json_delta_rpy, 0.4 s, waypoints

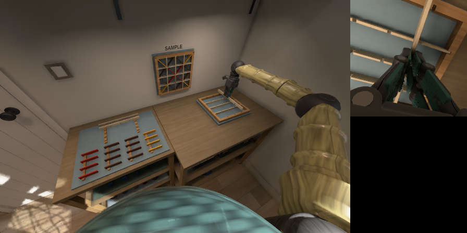R 906 -531 900, 3 0 -100, 32 -95 1, 5. Base. Camera 131 -10 1456, 71 -8 -70, -11 -99 0

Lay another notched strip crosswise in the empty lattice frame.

{"arm": {"position": {"x": 4.3, "y": -17.6, "z": -19.7}, "rotation": {"roll": -0.4, "pitch": 0.0, "yaw": -1.6}, "grip": 0.00}}
